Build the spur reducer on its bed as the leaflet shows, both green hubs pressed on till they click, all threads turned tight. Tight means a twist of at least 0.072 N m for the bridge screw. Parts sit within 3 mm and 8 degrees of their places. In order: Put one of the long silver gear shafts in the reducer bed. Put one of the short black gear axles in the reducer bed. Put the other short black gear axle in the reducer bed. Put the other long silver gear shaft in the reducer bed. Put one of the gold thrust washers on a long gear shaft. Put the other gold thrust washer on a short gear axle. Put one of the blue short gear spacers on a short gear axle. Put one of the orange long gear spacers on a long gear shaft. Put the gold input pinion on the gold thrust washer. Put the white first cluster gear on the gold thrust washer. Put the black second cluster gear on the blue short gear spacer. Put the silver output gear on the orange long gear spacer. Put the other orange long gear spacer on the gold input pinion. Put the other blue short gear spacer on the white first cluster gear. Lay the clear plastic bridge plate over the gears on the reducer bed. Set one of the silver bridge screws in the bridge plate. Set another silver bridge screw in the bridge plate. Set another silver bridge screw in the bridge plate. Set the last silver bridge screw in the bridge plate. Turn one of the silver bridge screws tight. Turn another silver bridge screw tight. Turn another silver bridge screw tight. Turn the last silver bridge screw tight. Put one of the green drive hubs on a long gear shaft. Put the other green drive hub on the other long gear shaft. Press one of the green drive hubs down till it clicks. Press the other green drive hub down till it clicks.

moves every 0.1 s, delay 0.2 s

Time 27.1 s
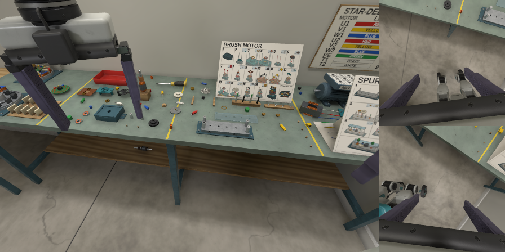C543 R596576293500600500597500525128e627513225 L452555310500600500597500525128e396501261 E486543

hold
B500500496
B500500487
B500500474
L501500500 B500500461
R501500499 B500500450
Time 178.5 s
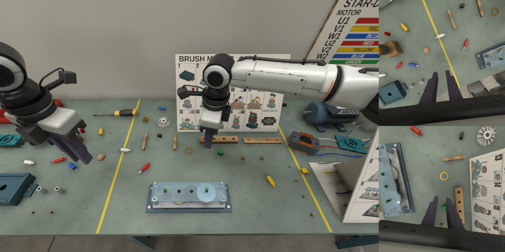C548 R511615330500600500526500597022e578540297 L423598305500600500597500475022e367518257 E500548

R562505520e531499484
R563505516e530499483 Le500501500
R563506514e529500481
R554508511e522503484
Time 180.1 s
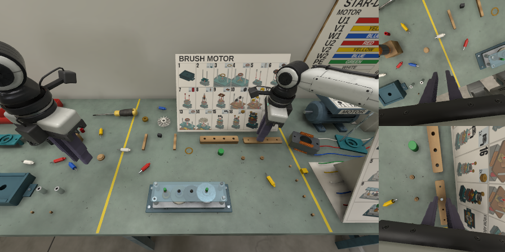C548 R563627346500600500526500597022e603543284 L423598305500600500597500475022e367518257 E500548

hold
hold
R500500500500500500478
hold
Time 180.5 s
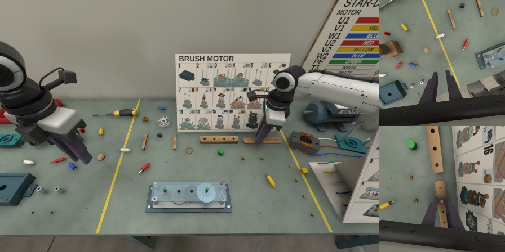C548 R563629346500600500526500597022e603545284 L423598305500600500597500475022e367518257 E500548

hold
hold
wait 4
R500486500
R498472499
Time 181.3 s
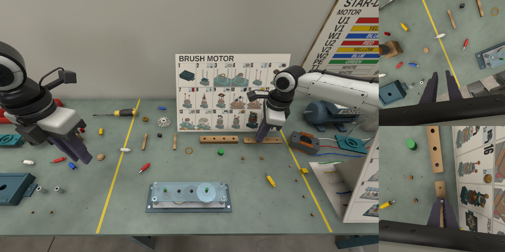C548 R563629346500600500526500597008e603545284 L423598305500600500597500475022e367518257 E500548

R492463495
R485460490e502480500
R475465484
R466474478
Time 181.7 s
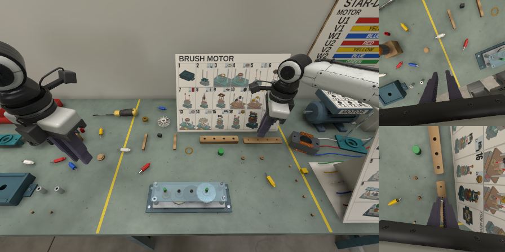C548 R562621346500600500526500597008e604541284 L423598305500600500597500475022e367518257 E500548

R458483473
R453489469
R450495467
R449498467e479497514
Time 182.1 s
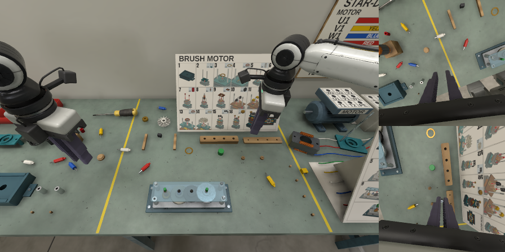C548 R548607336500600501526499597008e603535285 L423598305500600500597500475022e367518257 E500548

R449500467e476497515
R449501467e471498516
R448501467
R448500467
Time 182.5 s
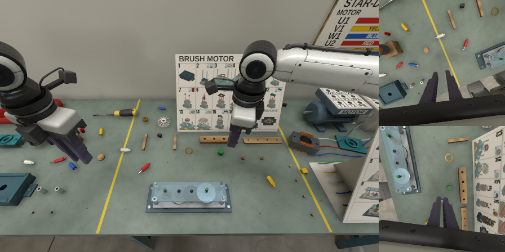C548 R528605323501600501526499597008e594534291 L423598305500600500597500475022e367518257 E500548

R449500467
R449501467
R449500467
R449501467e450500507
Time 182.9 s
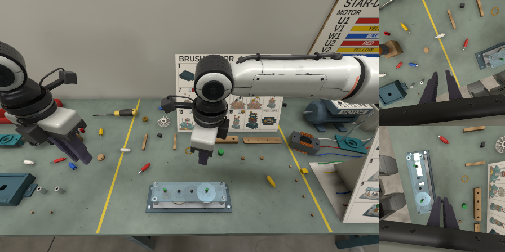C548 R502605307501600500526499597008e577534298 L423598305500600500597500475022e367518257 E500548

R450505468e449500503 Le499501499
R454510471
R468516479
R483518489
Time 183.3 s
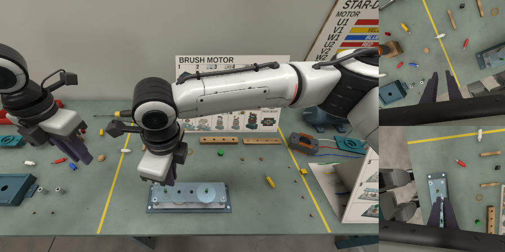C548 R480607292501600500526499597008e554535301 L423599305500600500597500475022e367518257 E500548

R494513496
hold
R500501500
hold
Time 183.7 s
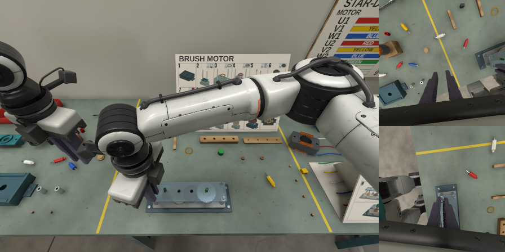C548 R471613286501600500526500597008e544538300 L423598305500600500597500475022e367518257 E500548

hold
R500503500
R501506500
R501507500
R500507500
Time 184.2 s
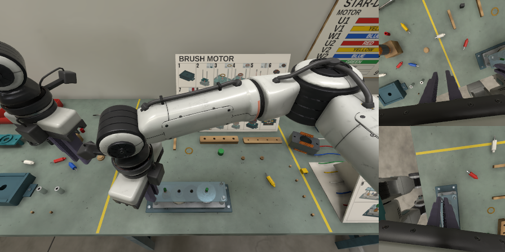C548 R470614286500600500526500597008e544539300 L423598305500600500597500475022e367518257 E500548

R500507500
R500506500
hold
hold
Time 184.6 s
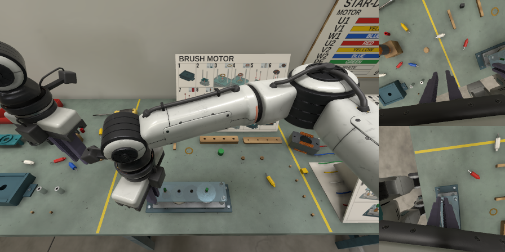C548 R471616286500600500526500597008e544541300 L423598305500600500597500475022e367518257 E500548

R500503501500500500510
R500503501500500500509
hold
hold
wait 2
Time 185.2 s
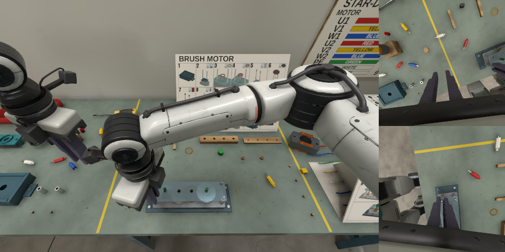C548 R471617286500600500526500597009e544541300 L423598305500600500597500475022e367518257 E500548

R500498499
R502488500
R506478500 L502501500500499500497
R520474500500500500503 L513504498500491500500
